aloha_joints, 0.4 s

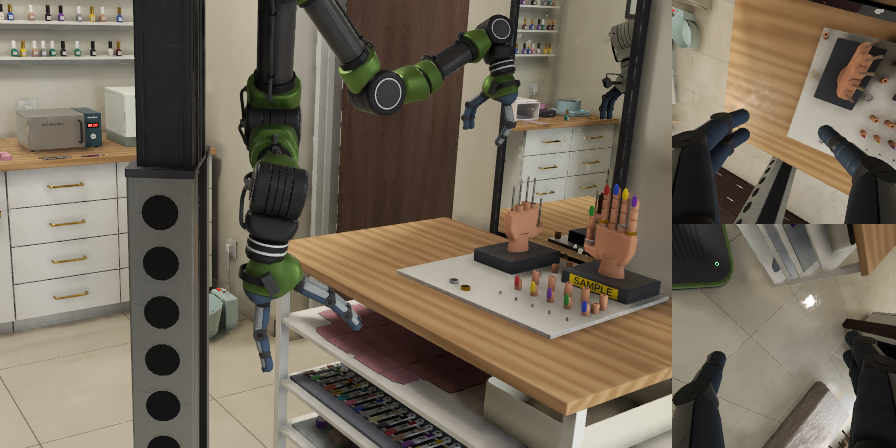R joints 86 -36 125 -10 -90 -86, 142 -371 142, 50 0 -87, 87 0 50, 126, tips 0 -75 146, 12 74 147, -12 74 147. L joints 27 32 87 22 -110 117, 571 473 335, -22 22 -95, 67 -67 -31, 76, tips 0 47 146, 12 -46 147, -12 -46 147. Torso joints 816. Base. Camera 119 -1499 637, 5 96 -27, 100 -4 4
[0.471, 0.558, 1.514, 0.391, -1.918, 2.048, 0.60, 0.000, 0.047, 0.146, 0.012, -0.046, 0.147, -0.012, -0.046, 0.147, 1.509, -0.628, 2.187, -0.171, -1.571, -1.508, 1.00, 0.000, -0.075, 0.146, 0.012, 0.074, 0.147, -0.012, 0.074, 0.147, 0.816, 0.000, 0.000, 0.000]

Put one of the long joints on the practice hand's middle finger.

[0.471, 0.557, 1.516, 0.391, -1.919, 2.048, 0.60, 0.000, 0.047, 0.145, 0.012, -0.046, 0.146, -0.012, -0.046, 0.146, 1.509, -0.628, 2.187, -0.172, -1.570, -1.507, 1.00, 0.000, -0.075, 0.146, 0.012, 0.074, 0.147, -0.012, 0.074, 0.147, 0.816, 0.023, 0.027, -0.224]
